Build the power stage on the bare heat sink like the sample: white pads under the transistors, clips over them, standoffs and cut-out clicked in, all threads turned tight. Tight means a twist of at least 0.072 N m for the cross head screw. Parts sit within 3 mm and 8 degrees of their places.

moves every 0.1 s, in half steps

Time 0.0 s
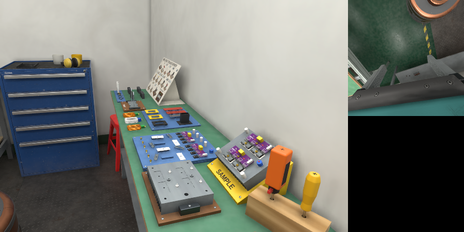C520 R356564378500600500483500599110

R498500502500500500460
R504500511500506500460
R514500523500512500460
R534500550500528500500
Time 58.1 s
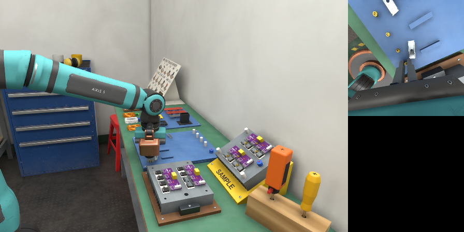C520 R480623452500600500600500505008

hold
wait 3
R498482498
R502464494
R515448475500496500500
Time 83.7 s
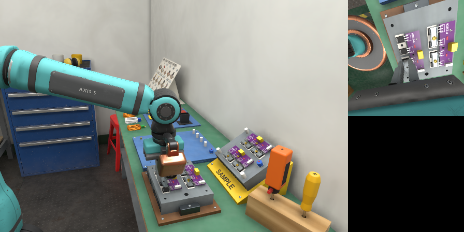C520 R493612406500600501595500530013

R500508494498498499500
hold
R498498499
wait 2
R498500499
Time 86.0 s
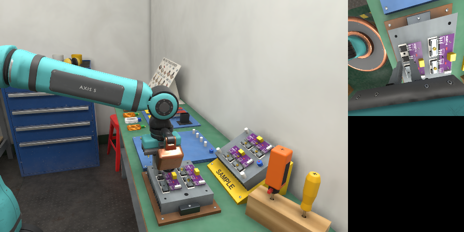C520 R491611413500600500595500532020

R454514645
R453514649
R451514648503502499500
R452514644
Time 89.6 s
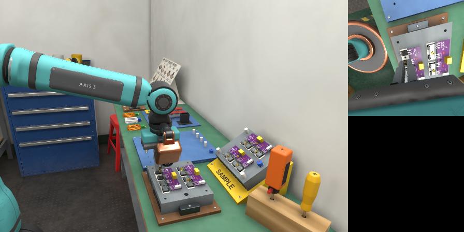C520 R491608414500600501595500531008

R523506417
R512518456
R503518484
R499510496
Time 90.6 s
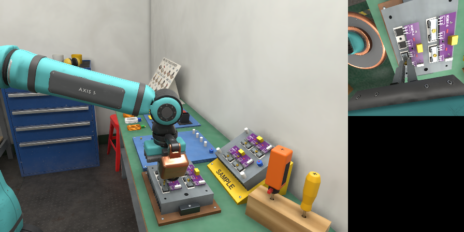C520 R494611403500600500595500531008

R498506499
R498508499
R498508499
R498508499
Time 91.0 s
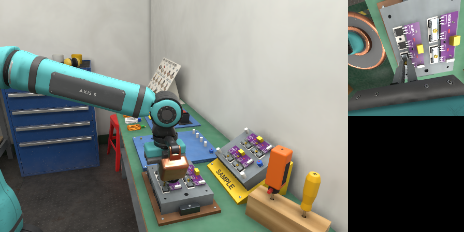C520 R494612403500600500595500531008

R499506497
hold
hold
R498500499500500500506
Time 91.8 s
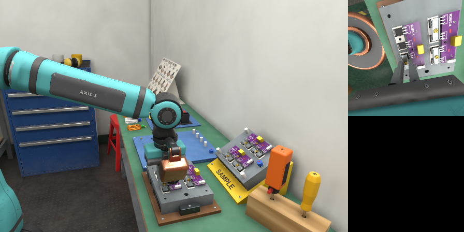C520 R495613403500600500595500531014

R496476505
R490474537500498500500
R481484578500496500500
R473498622500494500500
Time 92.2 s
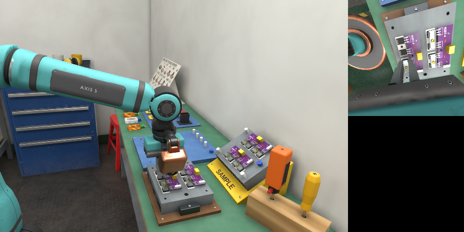C520 R493610411500600499595500532014

R468506647500494500508
R466510662503492499500
R465512666503492499500
R464514668502492501500
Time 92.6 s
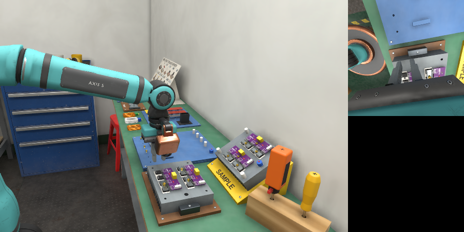C520 R488612438500600499593500536022

R464514668502492501500
R464514668502492501500
R463512664502492501500
R466512648502494501500
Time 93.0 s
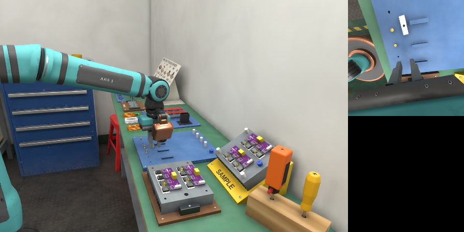C520 R482615466500600499592500540022

R473514628502494501500
R481518588
R488520551
R494514522
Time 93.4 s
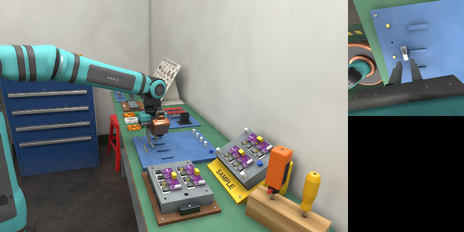C520 R479617480500600499591501542022

hold
hold
R498498499
hold
R498500499501500498497
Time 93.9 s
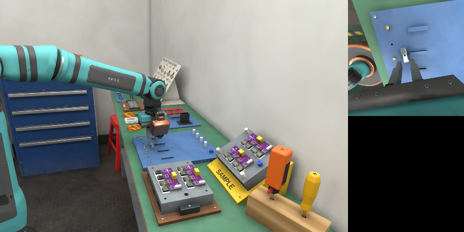C520 R479619481500600500591500542022

R498514499
R498526499
R498528499
R498520499
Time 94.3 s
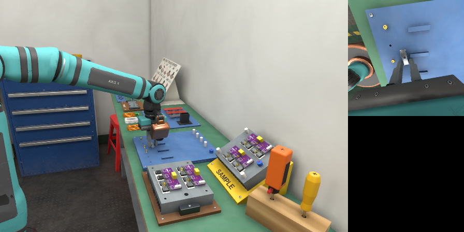C520 R479623481500600500591500542019

R498508499
R498502499500500500490
hold
hold
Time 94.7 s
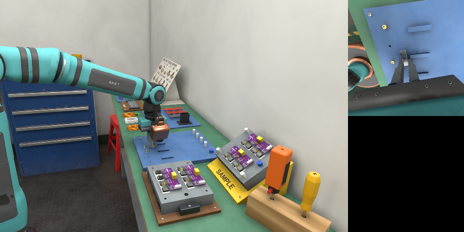C520 R479624481500600500591500542013

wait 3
R498484499
R499472493
R506464459500502500500
R513464416500504500500
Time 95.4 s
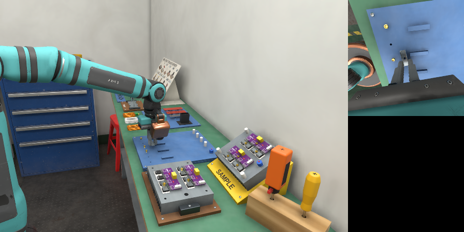C520 R479620480500600500591500542013

R520468371500506500500
R525472344500508500500
R529474331500510500500
R529474327498510499500
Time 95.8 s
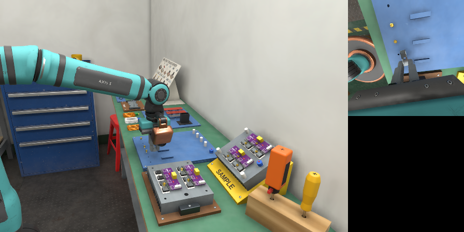C520 R483616460500600501592500539013

R529474326498510499500
R528474326498508499500
R527478339498508499500
R523482361496506499500
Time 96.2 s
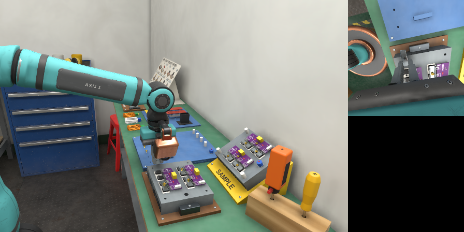C520 R488611427500600501594500533013

R516496402496506499500
R509508442
R502512473
hold
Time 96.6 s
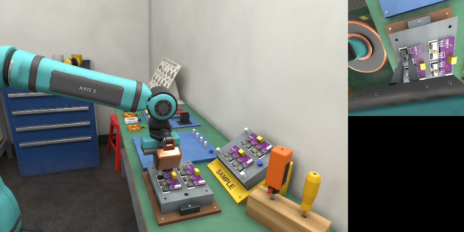C520 R491612414500600500595500531013

hold
hold
R498500499
R498504499
R498508499
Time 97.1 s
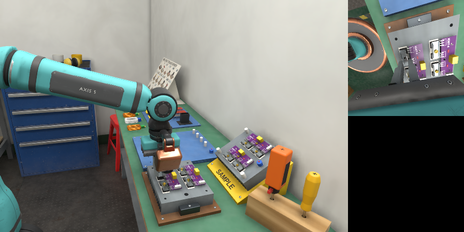C520 R491613414500600500595500531013

R498510499
hold
hold
hold
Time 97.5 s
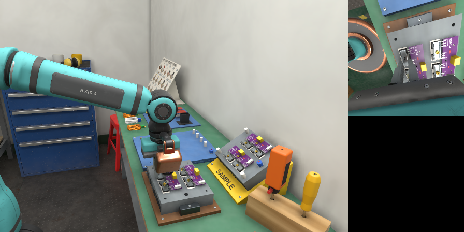C520 R491614414500600500595500531013

hold
hold
hold
hold
hold
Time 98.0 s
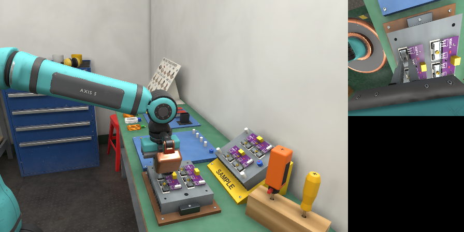C520 R491614414500600500595500531013

hold
hold
hold
hold
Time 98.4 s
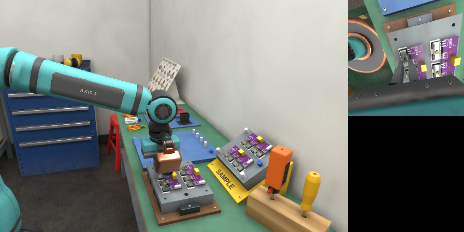C520 R491614414500600500595500531013

hold
hold
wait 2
R498498499500500500510
R498498499500500500507
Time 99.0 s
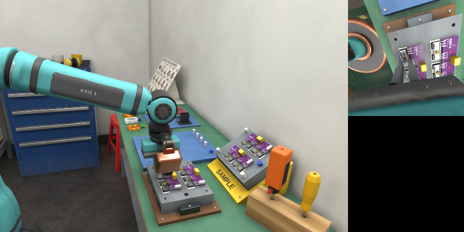C520 R491614414500600500595500531019

hold
hold
R498494499
R498482499
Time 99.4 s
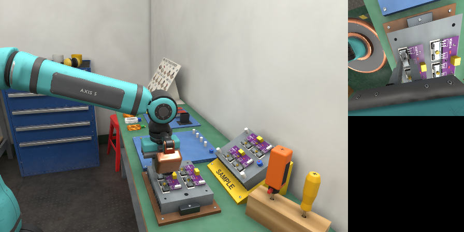C520 R491614414500600500595500531020

R496472507
R486476536
R474486574
R464500610
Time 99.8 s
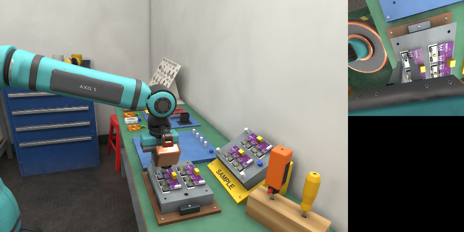C520 R490611417500600500595500531020

R456508635500500500495
R453512647
R452514650
R452514650
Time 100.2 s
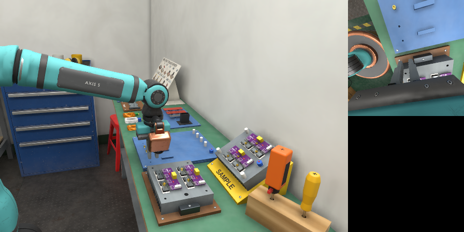C520 R482613443500600499595500531015

R453516647
R456516631
R463516608
R475518570
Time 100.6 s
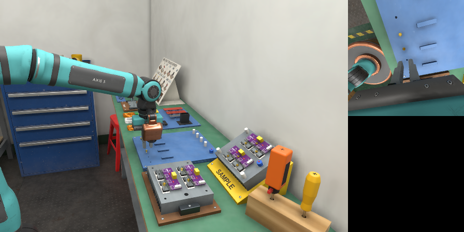C520 R475616466500600499595500531015

R488520538
R496514513
hold
R498502499
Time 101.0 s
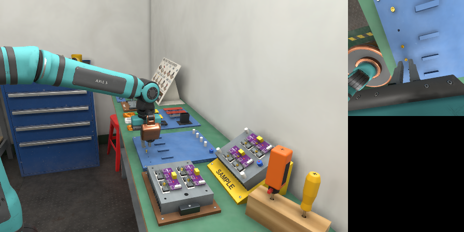C520 R473618471500600499595500531015

hold
hold
R498512499
R500526500
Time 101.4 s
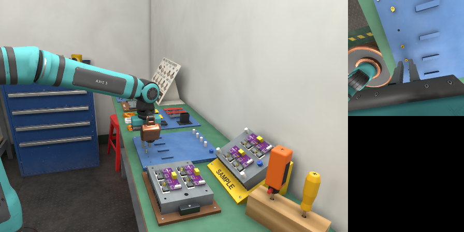C520 R473619471500600500595500531015

R499530502
R500522500
R498508499
R498500499500498500491
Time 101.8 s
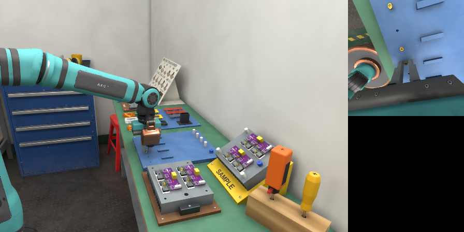C520 R473624471500600500595500531015

R498498499
hold
hold
R499498497503500499497
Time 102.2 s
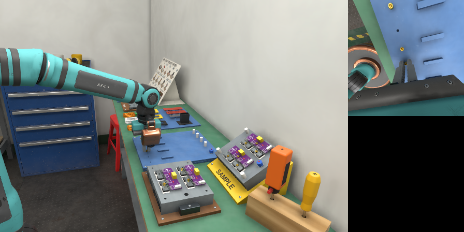C520 R473624471500600499595500531008

hold
hold
R498498499
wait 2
R498484499
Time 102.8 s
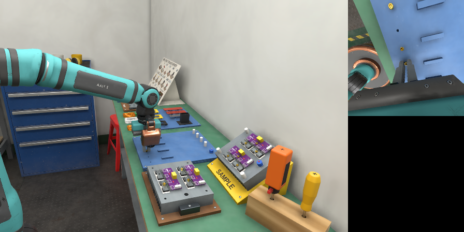C520 R473624471500600500595500531008

R500470494
R506458468
R518456434
R530460396
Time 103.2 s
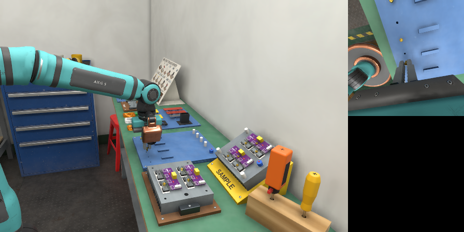C520 R475617465500600501595500531008

R538462372
R541466358
R543466352498502499500
R543466352
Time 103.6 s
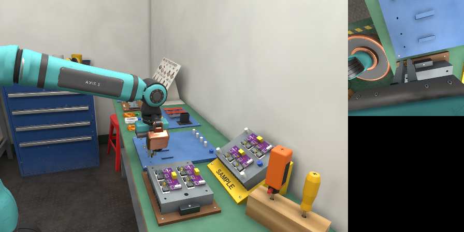C520 R482612441500600501595500531008

R543468356
R538474369
R531484390
R519502428
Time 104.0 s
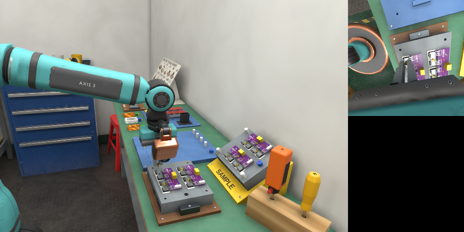C520 R489608420500600501595500531008

R510514463
R502516486
hold
hold
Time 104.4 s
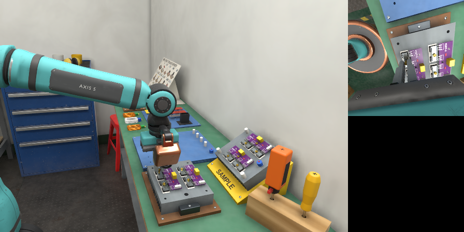C520 R490610417500600500595500531008

R498498499
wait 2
R500500500
R499502502
R499504502
R499504502
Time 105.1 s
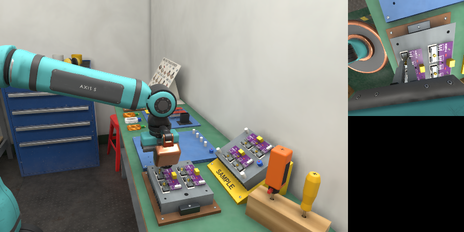C520 R490611417500600500595500531008

R498502499
R498502499
hold
R497500497
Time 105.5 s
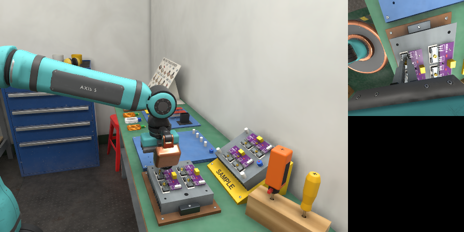C520 R490612418500600500595500531008

R497502497
R497504497
R498506499
R498506499
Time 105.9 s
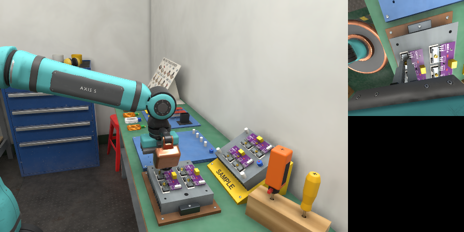C520 R490613417500600500595500531008

hold
hold
R498500499
hold
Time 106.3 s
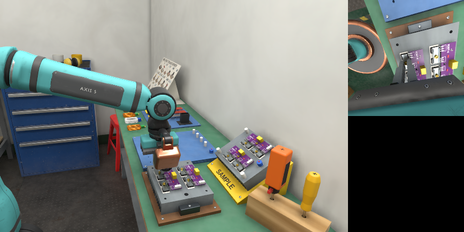C520 R490613417500600500595500531008

hold
R498500499500500500506
hold
hold
hold
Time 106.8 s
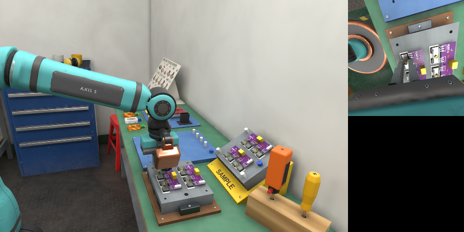C520 R490613417500600500595500531014

hold
hold
R498486499
R496474505500496500500
R486474537500476500500
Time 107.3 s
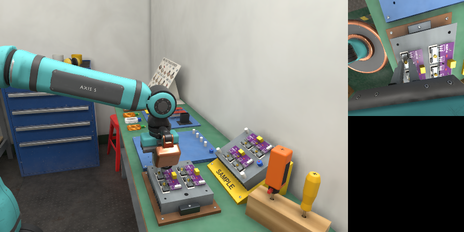C520 R490611418500600500595500532014

R473486577500454500500
R459500619500428500500
R450510644500414500500
R444514658502406501500
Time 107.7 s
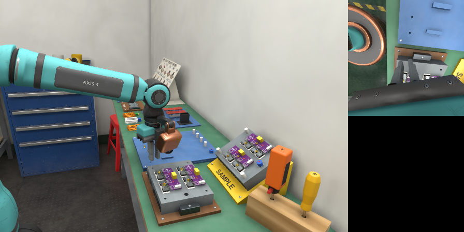C520 R483611438500600499574501567014

R444516662502402501500
R446518663503402500500
R446518662503402500500
R449518647503412501500
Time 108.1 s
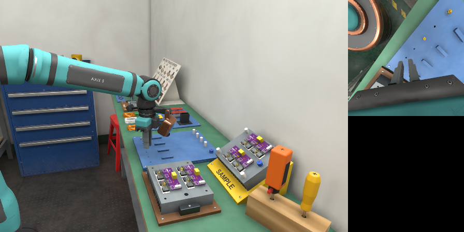C520 R474614465500600499526501597014

R456516625503424501500
R470520587502448502500
R482522550502470500500
R492518520502488500500
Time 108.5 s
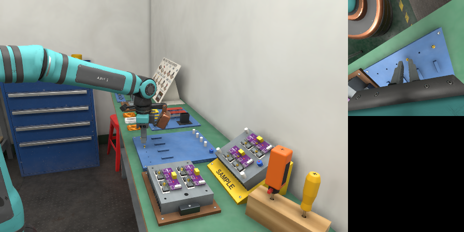C520 R470618480500600499496501600014

R496508506502496500500
hold
hold
hold
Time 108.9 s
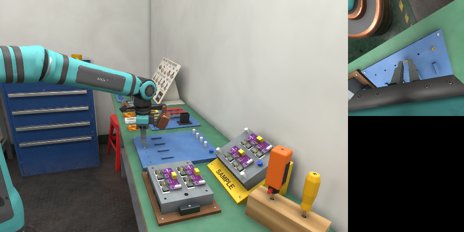C520 R469619480500600500495500600014

hold
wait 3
R500512498
R498526500
R498530500
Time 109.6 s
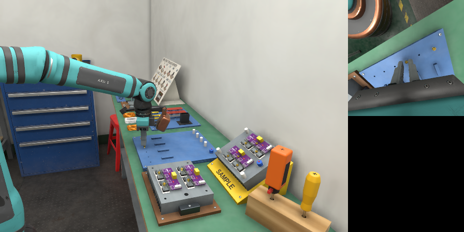C520 R470621480500600500495500600014

R498522500
hold
R498502498500500500486
hold
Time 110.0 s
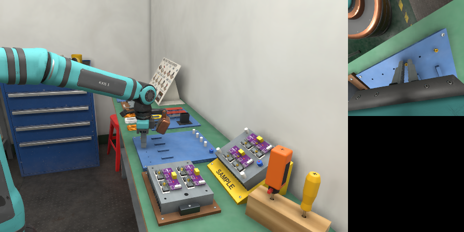C520 R469624480500600500495500600008

hold
hold
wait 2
R500480500
R502464494500498500500
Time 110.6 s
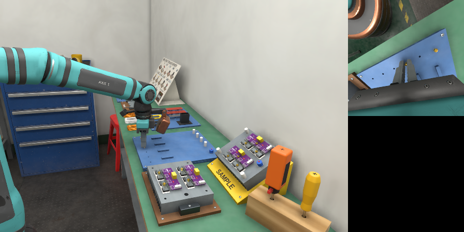C520 R470622480500600500495500600008

R522454469500496500500
R543456438500492500500
R570460402500488500500
R587466380500486500500
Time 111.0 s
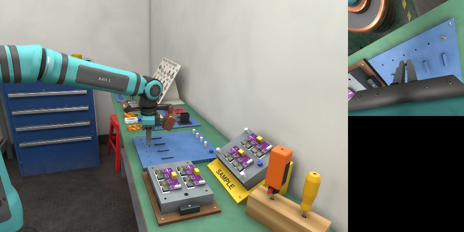C520 R476616472500600500491500600008

R596470366500484500500
R600472362498484498500
R600470360498484498500
R600470360498484498500
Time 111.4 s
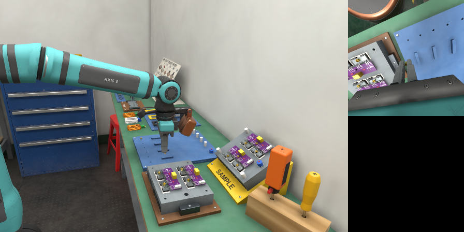C520 R495611447499600501481499598008

R599472360498484498500
R598474363498484498500
R589482375498486500500
R577490394498488499500
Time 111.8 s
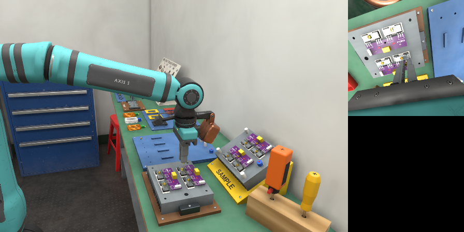C520 R511607424500600501472499596008

R551506429498492499500
R526520462
R506518487
hold
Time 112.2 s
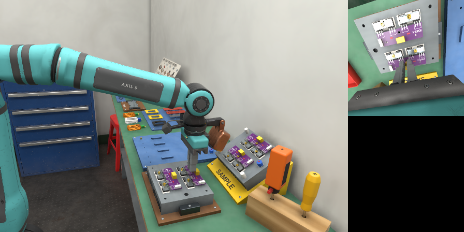C520 R516609418500600500470500595008

R498502499
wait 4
R496498501
hold
hold
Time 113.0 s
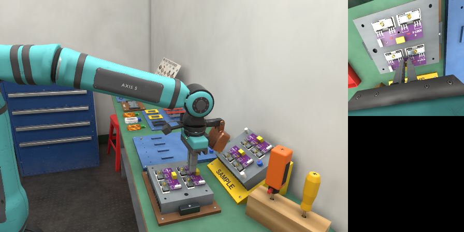C520 R516610418500600500470500595008

hold
R498502499
R498506499
R498508499
R498508499
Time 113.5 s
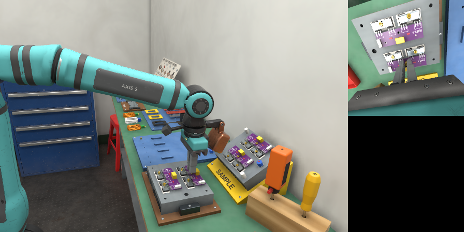C520 R516611418500600500470500595008

R496506499
R496506499
hold
hold
